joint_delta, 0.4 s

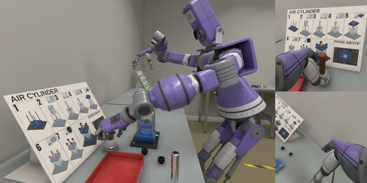R joints 124 37 -70 114 -110 100 -108, 496 -81 338, 0 0 -100, 100 0 0, 96, tips 15 -12 123, 21 106 124, 4 106 125, -13 107 122. L joints 98 61 -95 64 122 -26 6, 631 385 63, 14 -51 -85, -96 -26 0, 52, tips 15 -13 124, 23 -80 125, 6 -81 125, -10 -40 66. Torso joints 436. Base. Camera 505 1025 350, 2 -99 -16, -100 -2 0

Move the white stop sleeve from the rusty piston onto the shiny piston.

L463485524476520510466501t500501500i500500500m500500500r500500500 B500500500
